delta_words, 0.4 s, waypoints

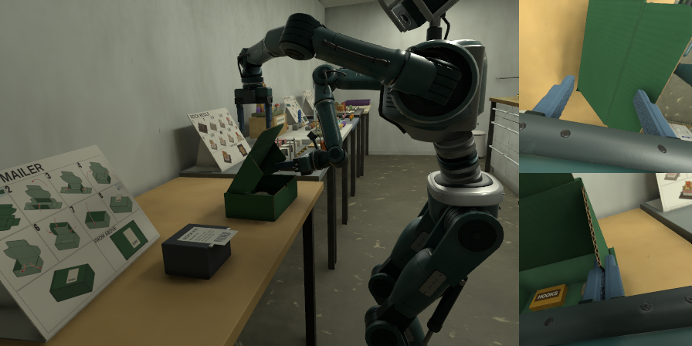R 53 276 1227, -91 17 38, 39 2 92, 2. L -21 126 1138, -1 100 -1, 93 0 -36, 80. Base. Camera 393, -1 24 97, 100 6 0

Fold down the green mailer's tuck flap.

R down 3 tipright 1 close 2 L right 24 down 36 near 10 tipaway 0 B500500500
